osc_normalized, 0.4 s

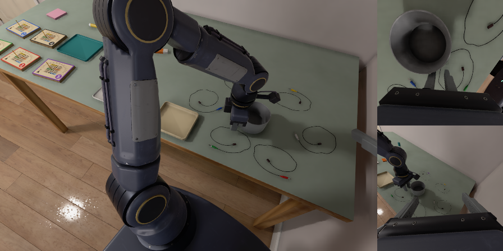R 418 -143 289, 66 56 -50, 74 -61 29, 110. L 426 140 31, 1 -1 -100, -90 -44 -1, 20. Camera 28 41 604, 44 32 -84, 59 -81 0

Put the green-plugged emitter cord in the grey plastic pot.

[0.000, 0.000, 0.000, 0.000, 0.000, 0.000, -1.00, -0.001, -0.001, -0.101, 0.009, 0.010, -0.003, 0.63]
